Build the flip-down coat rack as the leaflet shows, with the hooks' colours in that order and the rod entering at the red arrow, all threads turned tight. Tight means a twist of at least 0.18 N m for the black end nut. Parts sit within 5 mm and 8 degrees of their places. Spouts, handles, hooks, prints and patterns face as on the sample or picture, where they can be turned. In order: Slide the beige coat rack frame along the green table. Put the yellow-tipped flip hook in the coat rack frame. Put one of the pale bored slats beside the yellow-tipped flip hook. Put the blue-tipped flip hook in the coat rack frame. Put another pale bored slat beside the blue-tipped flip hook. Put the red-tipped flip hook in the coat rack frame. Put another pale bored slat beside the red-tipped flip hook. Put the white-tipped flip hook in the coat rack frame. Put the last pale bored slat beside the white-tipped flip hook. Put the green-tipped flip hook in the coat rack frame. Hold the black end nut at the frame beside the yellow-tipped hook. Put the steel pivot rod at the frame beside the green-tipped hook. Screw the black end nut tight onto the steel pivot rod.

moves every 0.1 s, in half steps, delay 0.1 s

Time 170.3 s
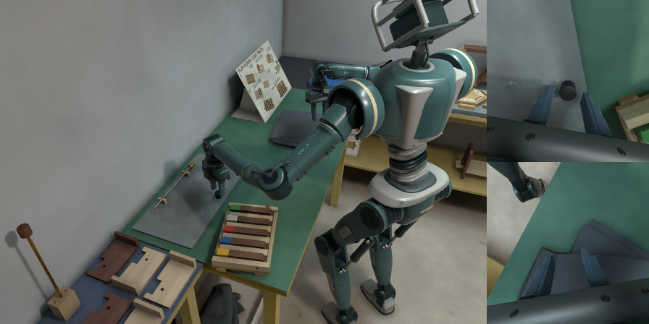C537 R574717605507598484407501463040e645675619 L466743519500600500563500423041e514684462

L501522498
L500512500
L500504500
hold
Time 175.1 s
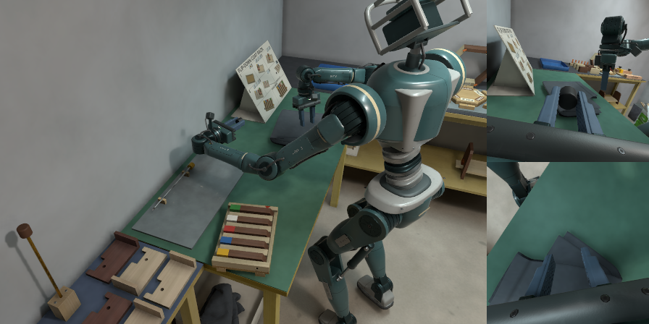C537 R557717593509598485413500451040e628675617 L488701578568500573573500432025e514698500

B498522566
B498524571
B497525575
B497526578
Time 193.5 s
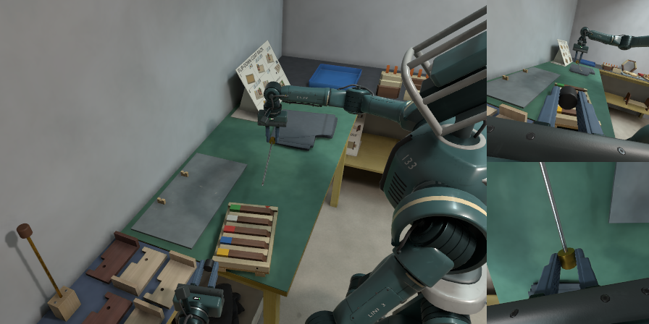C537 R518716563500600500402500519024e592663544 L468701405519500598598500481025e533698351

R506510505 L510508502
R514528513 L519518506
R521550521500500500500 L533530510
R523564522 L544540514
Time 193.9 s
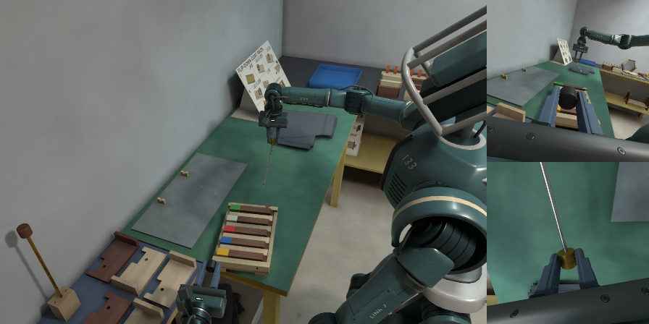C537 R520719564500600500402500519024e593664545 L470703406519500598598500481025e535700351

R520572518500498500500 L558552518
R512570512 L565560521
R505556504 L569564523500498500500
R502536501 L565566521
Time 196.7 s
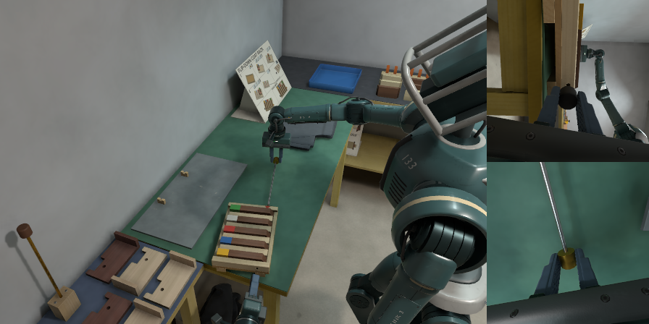C537 R522741563500600501402500517024e594673542 L498740421518500598513401498025e557714352

R499498488 L501500507488500431500
R499498488 L501500507488500431500
R499500488 L502498505486500430500e501500498
R497498488 L500498504486500430500
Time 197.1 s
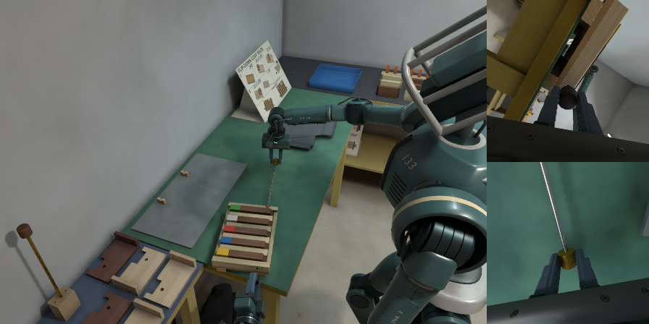C537 R522741560500600501402500517024e595673542 L498740422518500598462408507025e556713351

R497498488 L501500507489500429500
R497498488 L501500507488500431500
R499498488 L501500507486500430500
R498498486 L501500507486500430500
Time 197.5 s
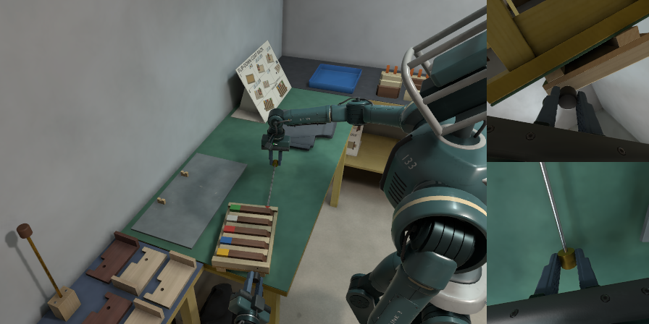C537 R521741558500600501402500517024e595673542 L498740423518500598421441515025e556713350

R497498488 L500500504488500431500
R497500488 L500498504488500431500
R497498488 L499498506487500428500
R498498486 L501500507487500428500e500500500
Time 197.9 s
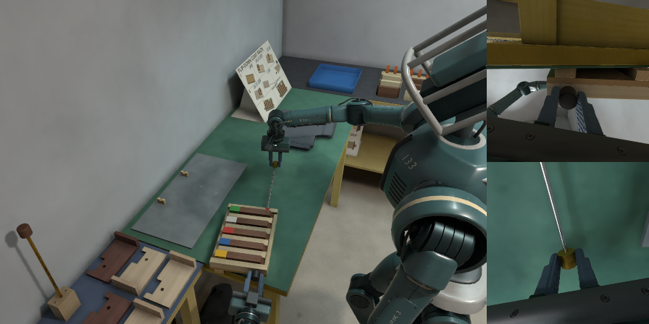C537 R521741556500600501401500517024e595674542 L498740425518500598402490518025e555712349

R497498488 L502500505488500431500
R500498500 L500500500503500517500
R497500501
L502500501
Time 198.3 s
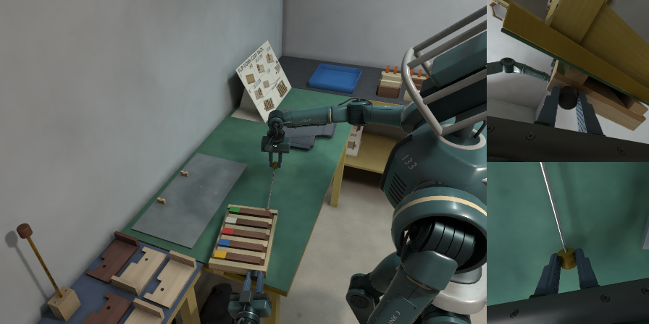C537 R521741555500600501402500517024e595674542 L498740425518500598404519518025e554712348

hold
hold
hold
L499500502498500490500
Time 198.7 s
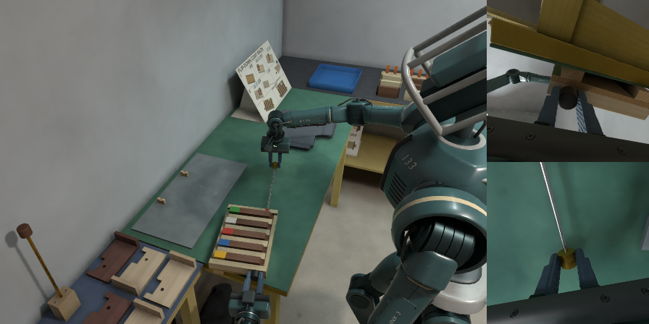C537 R521741555500600500401500517024e595674542 L498740425518500598402510518025e555712348

R500498496 L501498503492500459500
R498498490 L502498505487500432500
R496498485 L502498505486498421500
R500498500 L500498500504500520500
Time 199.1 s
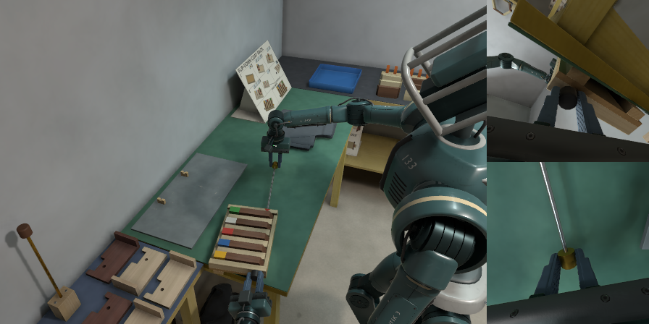C537 R521741555500600501402500517024e595674542 L498740425518501598412544516025e554711347

hold
R499500502
hold
hold
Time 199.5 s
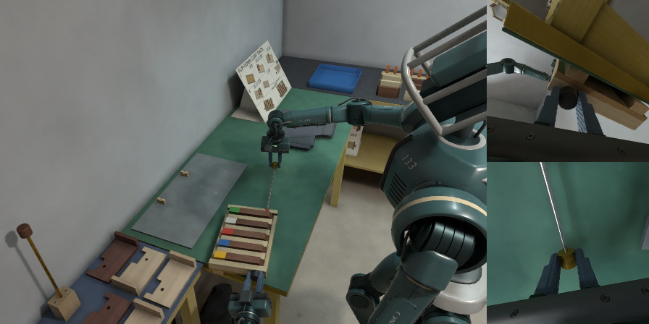C537 R521741555500600500401500517024e595674542 L498740425518500598406529518025e554711347

hold
R501498498500502500500
R503496497500506500500
R505496498
R499498497500502500500
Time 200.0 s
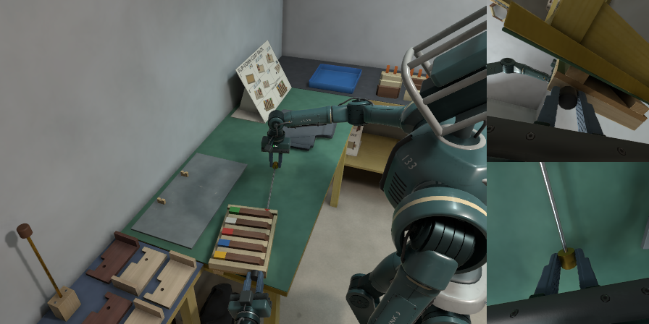C537 R521741554500600501402500518024e595674542 L498740425518500598406529518025e554711347

R494500499497498501500
R492502498497494501500
R492500498497494501500
R499500497497500501500
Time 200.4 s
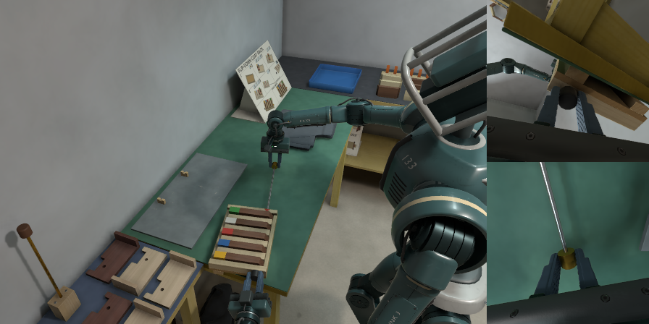C537 R520741554499600500401499516024e595674542 L498740425518500598406529518025e554711347

R505500498497504501500
R510500498497506501500
R506500496497506501500
R499496497500502500500
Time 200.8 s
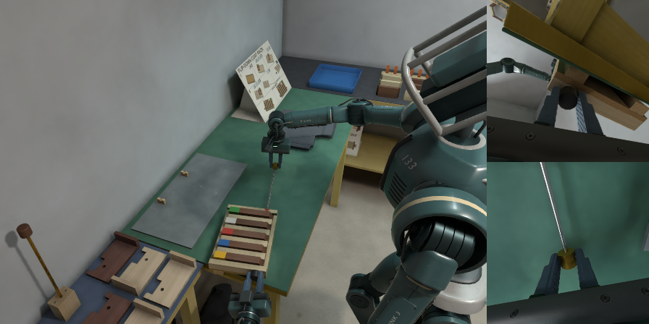C537 R521742554499600499402499518024e595674542 L498740425518500598406529517025e554711347

R495494498503498499500
hold
R498498499
hold
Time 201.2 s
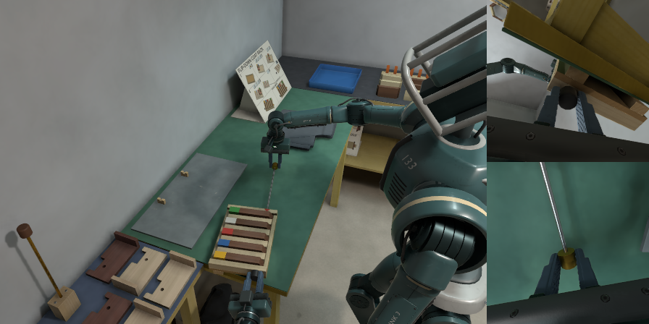C537 R521741553500600501402499517024e595674542 L498740425518500598406529517025e554711347

hold
L499500502500500491500
R500498496 L501502503494500464500
R500498491 L502502505489498438500
R500498487 L502500505487498428500
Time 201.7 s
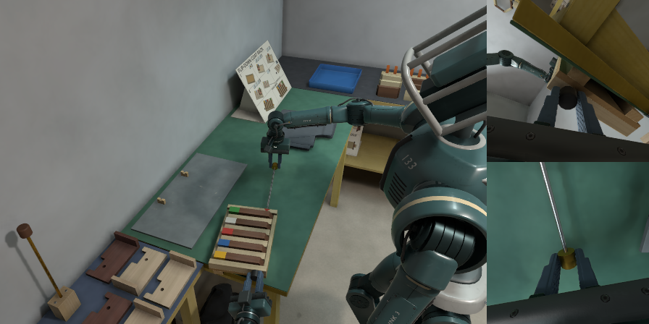C537 R521741553499600501402499518024e595674542 L498740425518500598413546516025e554711347

R499498488 L502498505488500426500e497498497
R499498488498498499500 L500498504488500426500
R499498488 L500500504486500425500
R499498488 L500500504485500427500
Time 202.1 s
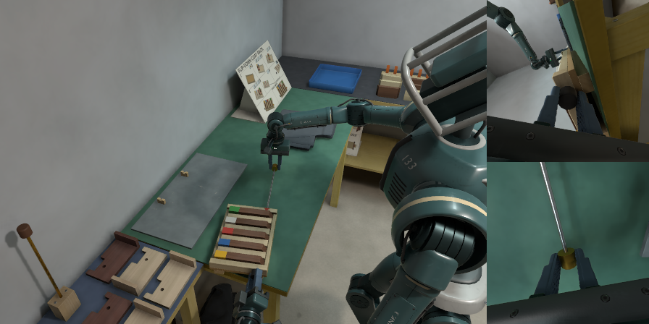C537 R520741550500600501402500518024e595674542 L499740426518500598451587509025e553710345

R499498488 L501500507487500428500
R499500488 L501498507488500426500
R499500488 L502498505487500428500e496496498
R499498488 L500500504491500452500
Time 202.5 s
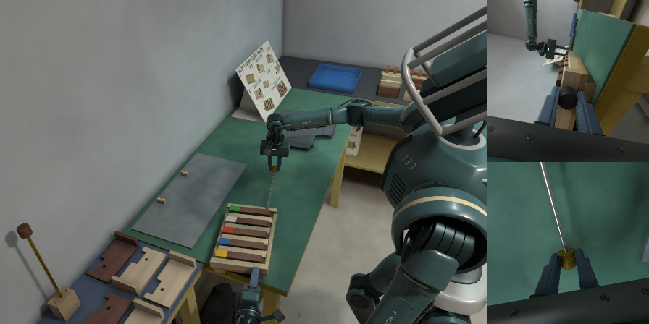C537 R520741548500600501402500518024e595674542 L499740427518500598504600499025e551708344

R498498486 L502502505498500481500
R497500488 L502500505500500496500
R499500488
R499498488
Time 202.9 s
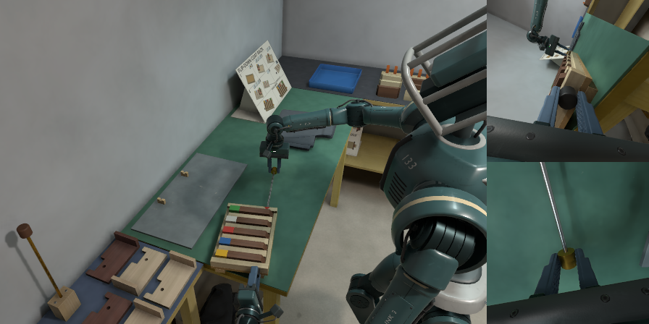C537 R519741545500600500402500517024e594675541 L499740428518500598519598496025e551708344

R499498488
R499498488
R499498488
R499498488
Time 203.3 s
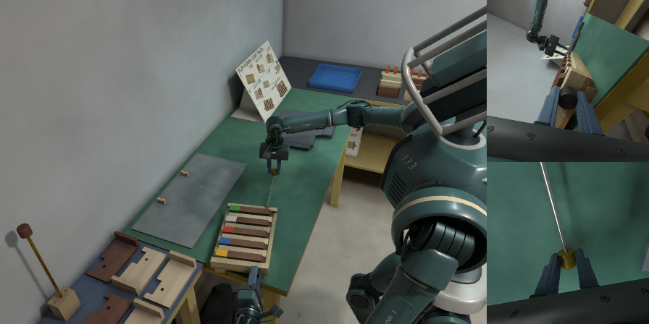C537 R519741543500600501402500518024e594675541 L499740428518500598519598496025e551708344

R499498488
R499498488
R499498488
R499498488
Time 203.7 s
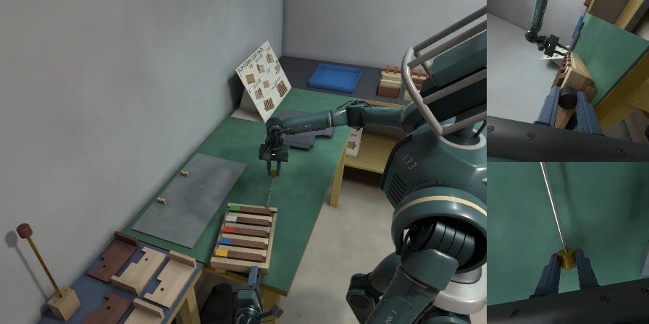C537 R519741540500600501402500518024e594675541 L499740428518500598519598496025e551708344

R499498488
R499498488497496501500
R498498486
R500498500498498499500 L500500500
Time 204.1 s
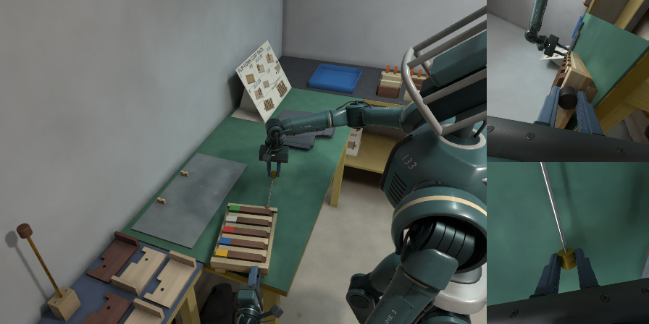C537 R519741539500600501402500518024e594675541 L499740427518500598519598496025e551708344

hold
hold
R500498500499498502500
hold
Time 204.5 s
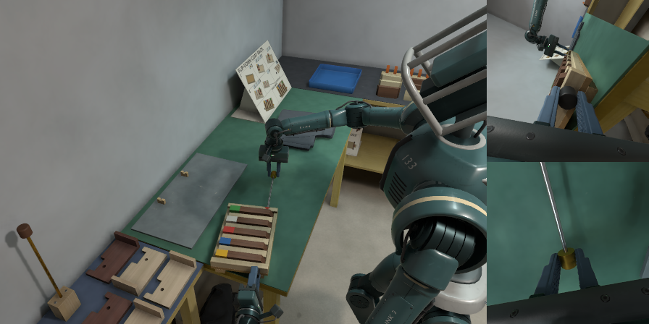C537 R518741539500600500401500517024e593675541 L499740427518500598519598496025e551708344

hold
R502498501498500499500
R505500498498504499500
R502500496
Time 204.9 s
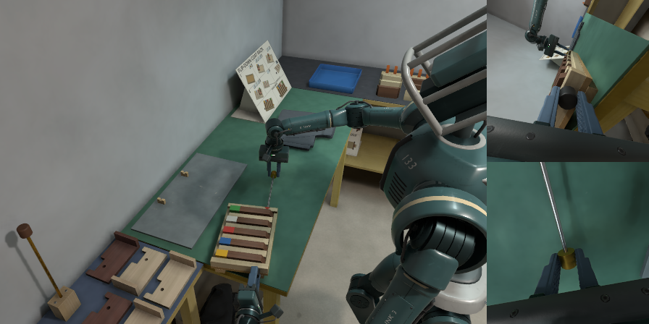C537 R519741539500600500402500518024e594675541 L499740427518500598519598496025e551708344

R497500497499498502500
R492500498497494501500
R492500498497492501500
R495500498497496501500
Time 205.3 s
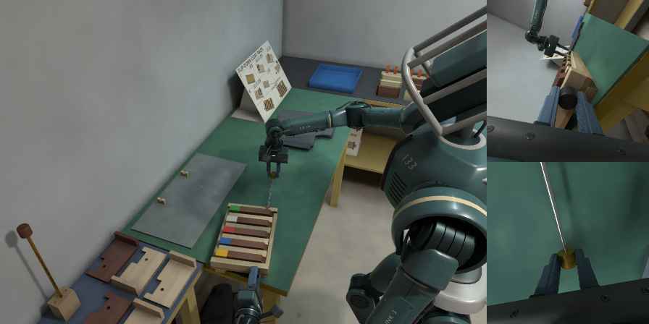C537 R518741539500600500401500516024e593676540 L499740427518500598519598496025e551708344

R502500496497500501500
R507500494496504500500
R509500495496506500500
R504498495
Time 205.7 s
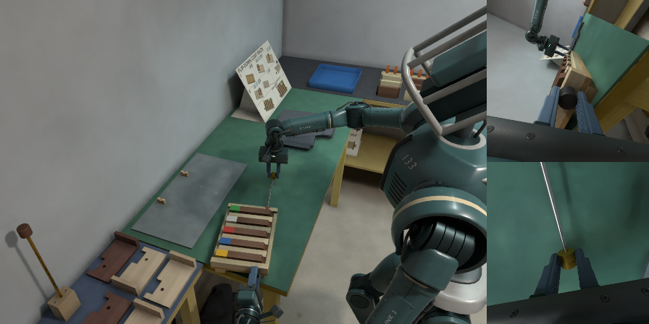C537 R518742538499600498402500518024e594676540 L499740427518500598519598496025e551708344

R497496497500498500500
R495494498502496501500
hold
hold
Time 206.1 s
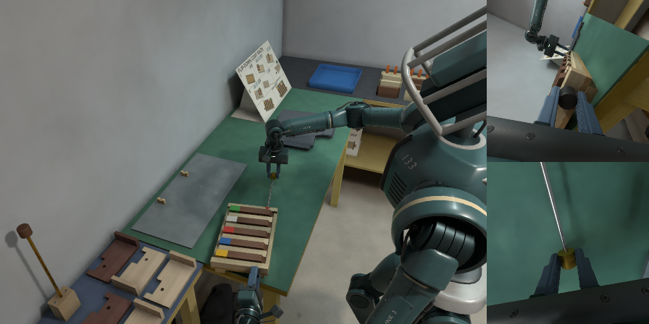C537 R518741537499600500401499517024e594676540 L499740427518500598519598496025e551708344

hold
R498498499 L501500503
R495498496498498499500
R493498490 L502500505
R496498489
R498498490
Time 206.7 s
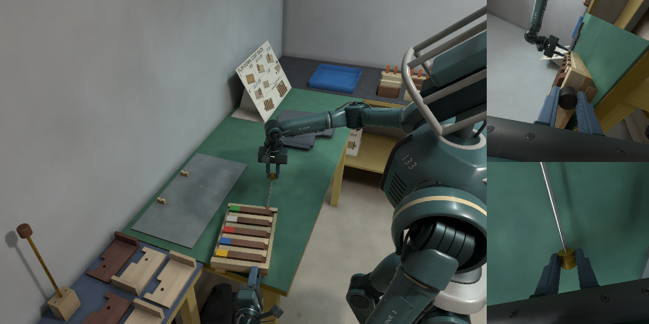C537 R517741537500600499401500516024e593676540 L499740428518500598519598496025e551708344

R499500488
R497500488
R498498490
R498498490
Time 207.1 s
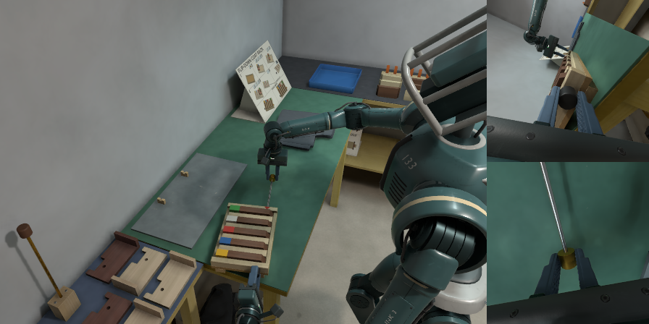C537 R517741534500600499401500516024e592676539 L499740428518500598519598496025e551708344

R498498490
R499498488
R499498488
R499500488
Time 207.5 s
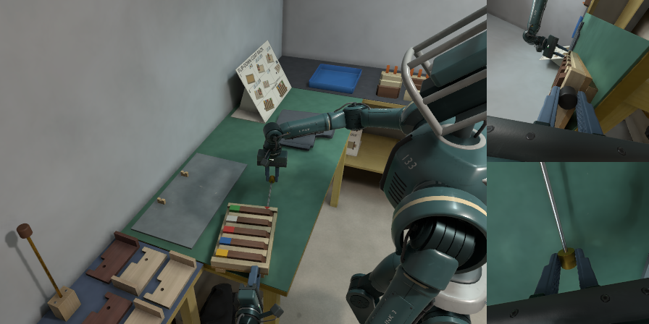C537 R517741532500600499401500516024e592676539 L499740428518500598519598496025e551708344

R498500490
R498498490
R497498488500500500500
R497498488
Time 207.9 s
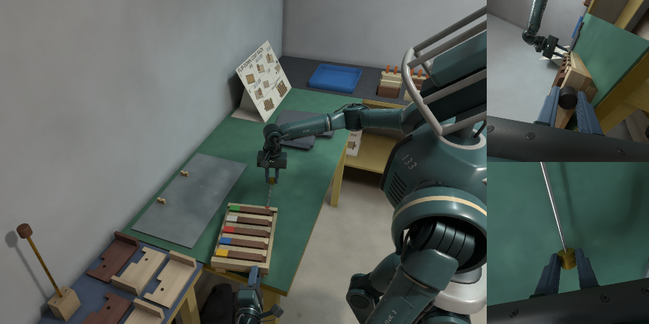C537 R516741530500600499401500516024e591677539 L499740428518500598519598496025e551708344

R498498490
R498498490
R498500490
R498500490
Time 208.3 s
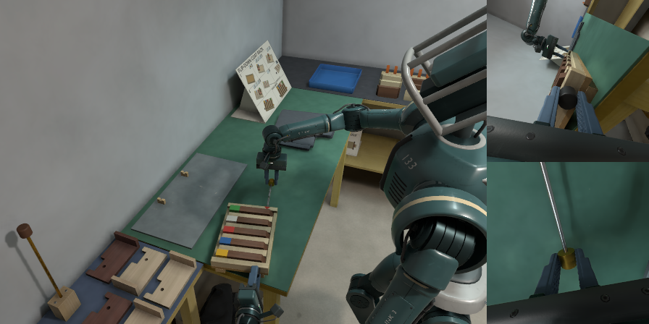C537 R516741527500600499401500516024e590677538 L499740428518500598519598496025e551708344

R499500488
R499498488
R499500488
R498500490
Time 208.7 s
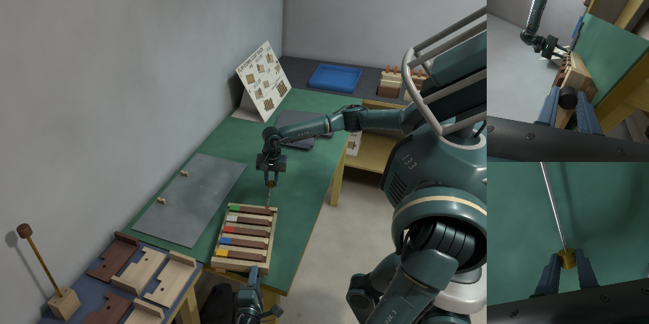C537 R515741525500600499401500516024e590677538 L499740428518500598519598496025e551708344

R498500490
R499500488
R498500486
R499500488
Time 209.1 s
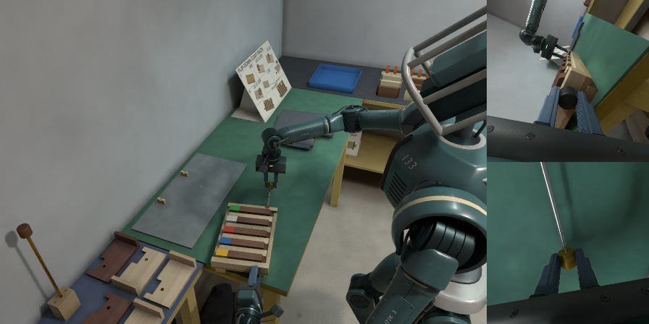C537 R515741523499600499401500516024e589677537 L499740428518500598519598496025e551708344

R498500490
R498500490
R500498500 L500500500
hold
hold
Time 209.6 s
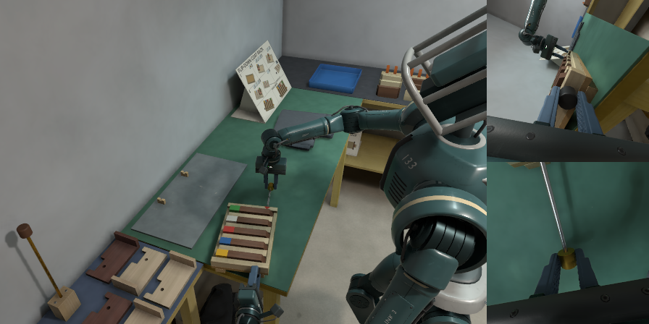C537 R515741521500600499401500517024e589678537 L499740428518500598519598496025e551708344

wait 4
R503498499500502500500
R505496498502506501500
R503498497
R496500498500498500500
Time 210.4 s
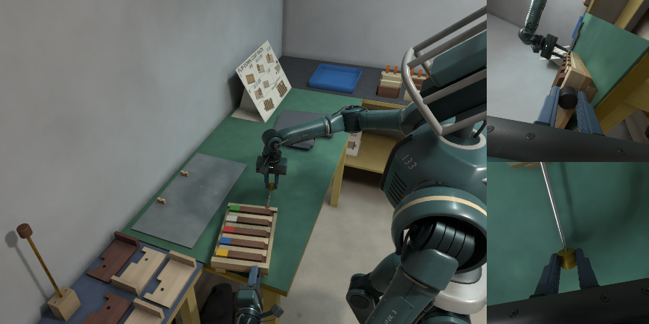C537 R515741521499600501402499519024e589678537 L499740428518500598519598496025e551708344

R492500498498494499500
R492502498497492501500
R496502498497496501500
R502502496497502501500
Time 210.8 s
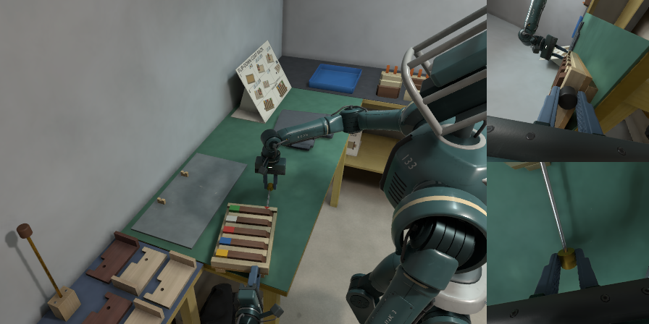C537 R514741521499600500401499516024e588678536 L499740428518500598519598496025e551708344

R507502494497504501500
R508500497498506499500
hold
R498496499503498499500
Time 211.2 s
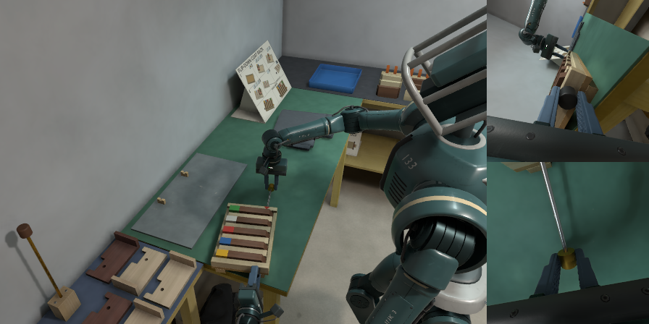C537 R515741520499600499402500519024e589678537 L499740428518500598519598496025e551708344

R496496500503496499500
R496498498
hold
hold
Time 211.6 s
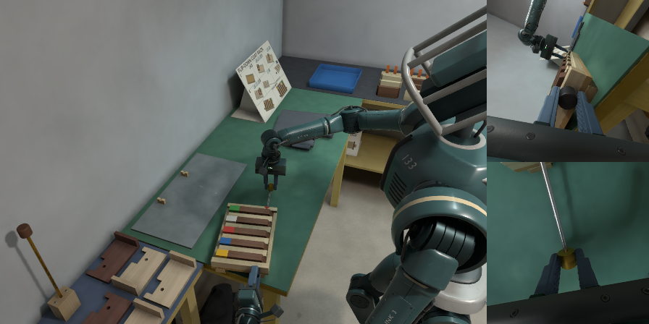C537 R515741520500600500401500517024e588678536 L499740428518500598519598496025e551708344

hold
R500498496
R498496490
R497496488
R498498490
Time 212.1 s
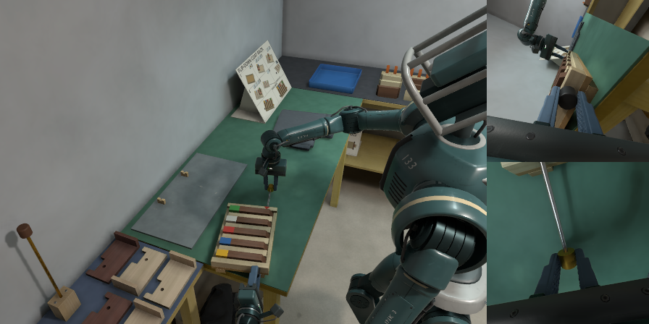C537 R514741519500600500401500517024e588678536 L499740428518500598519598496025e551708344

R498498490
R499498488
R497498488
R499498488
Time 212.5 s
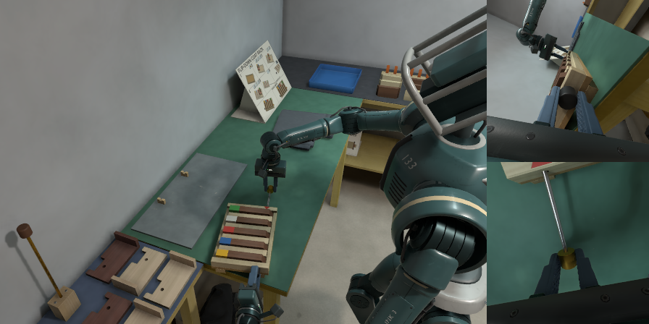C537 R514741517500600500401500517024e587678535 L499740428518500598519598496025e551708344

R498498490
R498500490
R497500488
R500498500 L500500500
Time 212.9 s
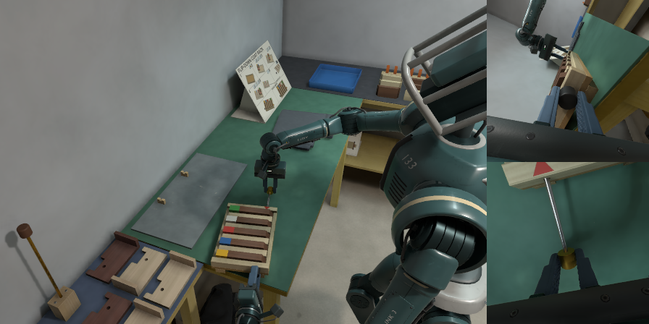C537 R514741515500600500401500517024e587678535 L499740428518500598519598496025e551708344

hold
hold
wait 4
R503500499499502502500
R503500497500504500500
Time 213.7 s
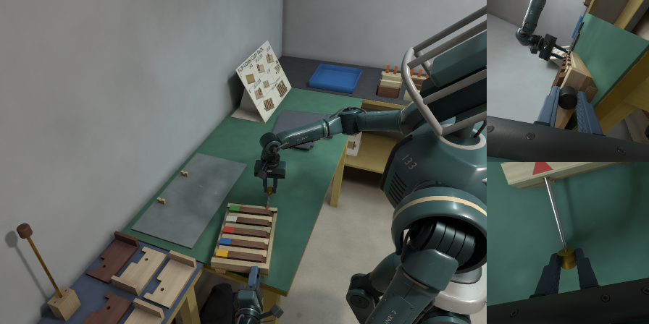C537 R514741515500600500401500517024e587678535 L499740427518500598519598496025e551708344

hold
R497498497497498501500
R495500498497494501500
R494500499497494501500
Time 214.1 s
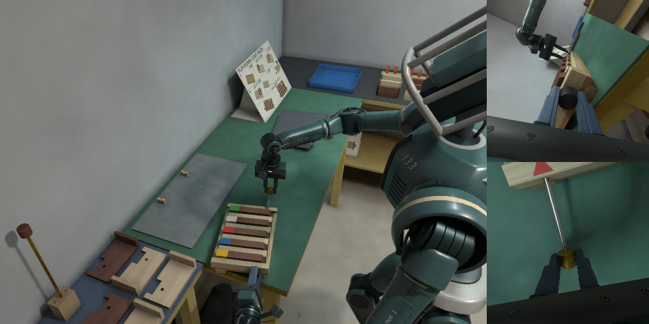C537 R514741515500600500402500518024e587678535 L499740427518500598519598496025e551708344

R496500498
R502500496497500501500
R504500495496504500500
R506500496496506500500
